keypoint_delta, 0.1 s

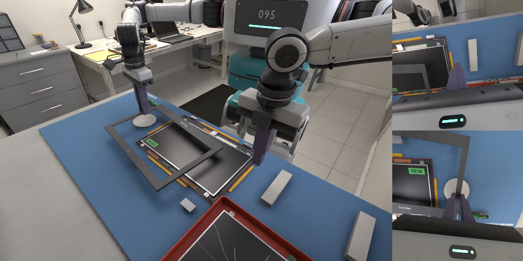R -204 383 631, -1 100 0, -65 -1 76, 15. L 145 356 342, 0 100 0, 73 0 -68, 0. Base. Camera 443, -1 61 79, 100 2 0

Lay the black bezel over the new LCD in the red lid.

R549500482493500512511501488 L497502478500499499500499499 B500500500
